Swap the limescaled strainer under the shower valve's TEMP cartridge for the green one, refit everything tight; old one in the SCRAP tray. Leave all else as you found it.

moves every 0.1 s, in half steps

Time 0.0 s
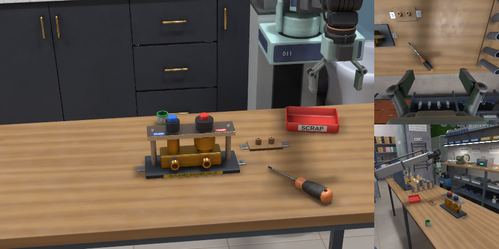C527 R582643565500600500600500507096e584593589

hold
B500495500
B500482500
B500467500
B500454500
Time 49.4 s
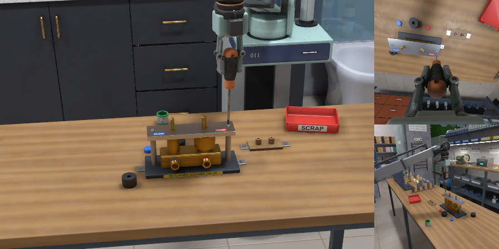C527 R521631578500600500599500514030e527583601

R498500498500642500500
R498500498500640500500
R498500498500640500500
R498498500500642500500
R498498500500642500500
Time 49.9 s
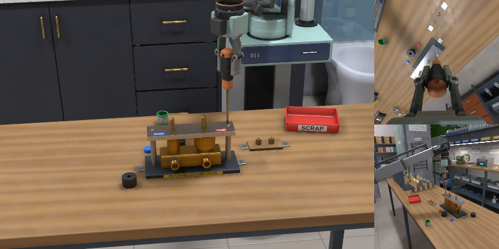C527 R520631578500600500560500420030e526583600

R498498502500642500500
R498500500500642500500
R498500502500642500500
R498500502500642500500
R500500502500640500500
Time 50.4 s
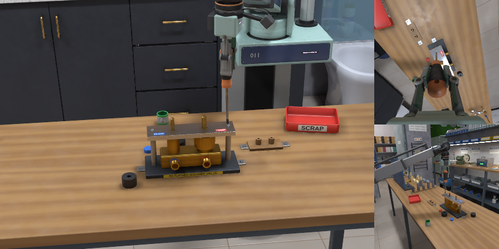C527 R520631578500600500458500409030e526582601

R500500502500634500500
R500504502500594500500
R500510500
R500510500498516500500
hold
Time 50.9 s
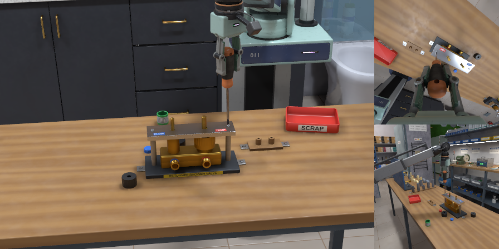C527 R520631578500600500418500442030e526583601

R500508498500500500500
hold
hold
R500490500
R500476500
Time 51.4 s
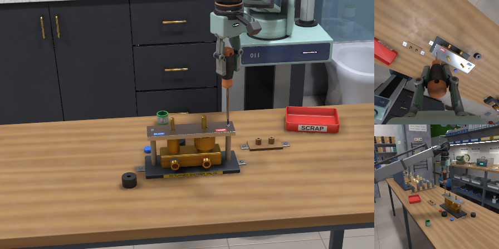C527 R520631578500600500418500443030e526583601

R500472500
hold
hold
hold
R500498500
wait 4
R500506500
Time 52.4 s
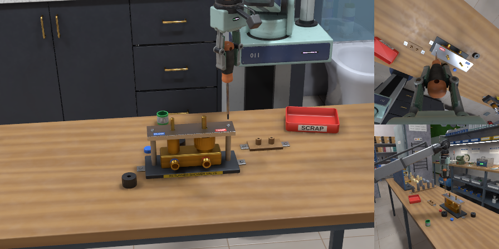C527 R520628578500600500418500442030e526579601

R500512500
R500516500
R500514500
R500512500
R500512500
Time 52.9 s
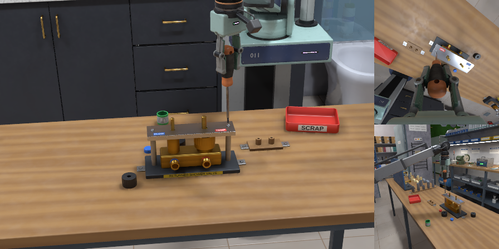C527 R520631578500600500418500442030e526582601

R500510500
R500510500
hold
hold
hold
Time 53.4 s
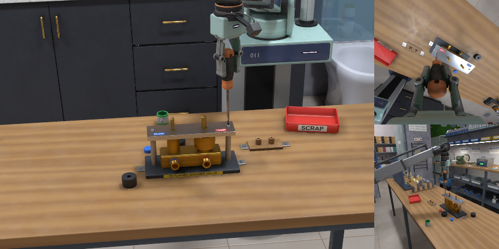C527 R520632578500600499418500442030e526583601

R500502500502454500500
R500504500502406500500
R500504498500370502500
R500502498500360502500
R500502498500358502500
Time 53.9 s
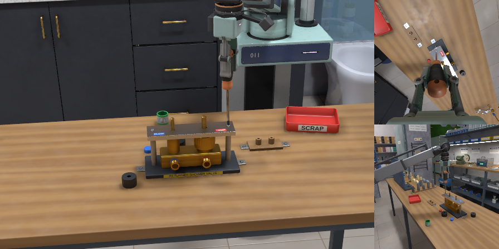C527 R520632578500600499470500405030e526583601

R500504498500358502500
R500504498500358502500
R502504500500358502500
R502504498500358502500
R502504500500356502500
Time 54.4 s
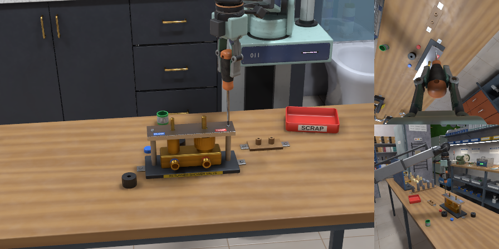C527 R520632578500600500561500421030e526583601

R500504500500356500500
R500504500500358500500
R500504500500358500500
R502504500498358500500
R502504502498356500500
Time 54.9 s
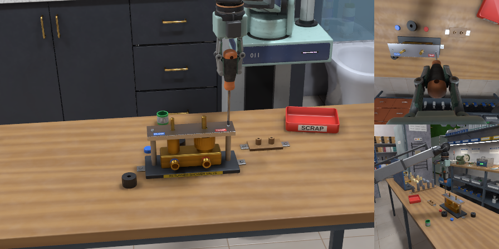C527 R521632578500600500597500526030e526583601

R500504502498356500500
R500504500500356500500
R500502500500358500500
R500502500500358500500
R500502500500358500500
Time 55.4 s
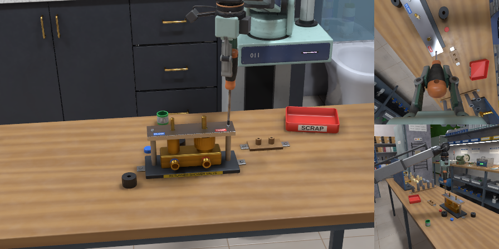C527 R521632578500600500534500594030e527583601

R500504500500356498500
R498502500500364498500
R500498500500404498500
R500492500500458500500
R502492500500530500500
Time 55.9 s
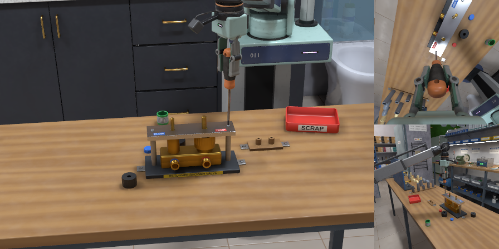C527 R520632578500600500445500583030e526583601

R502492500500588498500
R502498500500626498500
R502500500500638500500
R502500500502640500500
R502500498502640500500
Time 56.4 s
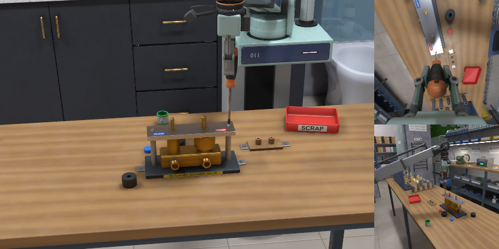C527 R521631578500600500525500597030e527582601

R500500498500642500500
R500500498500642500500
R500500498500642500500
R500500498500642500500
R500498498500642500500
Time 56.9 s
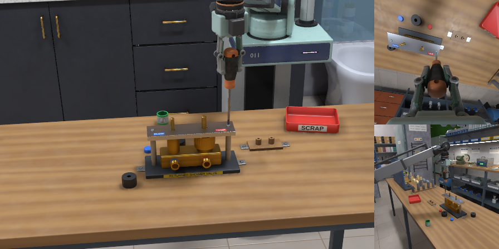C527 R521631578500600500594500535030e527582601

R500498498500642500500
R498498498500640500500
R498500498500640500500
R498500500500642500500
R498500500500642500500
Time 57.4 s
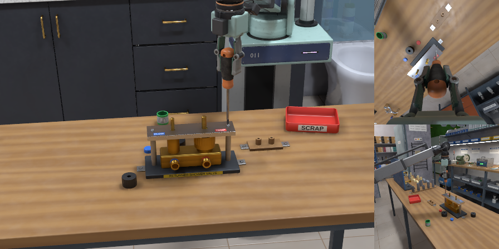C527 R520631578500600500568500427030e526582601

R498500500500642500500
R498500500500642500500
R498500500500642500500
R498500502500642500500
R498498502500642500500
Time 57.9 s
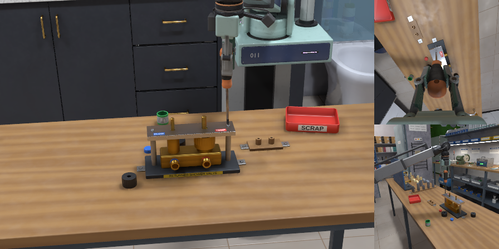C527 R520631578500600500468500405030e526582600

R498500502500634500500
R500504502500594500500
R500510502
hold
hold
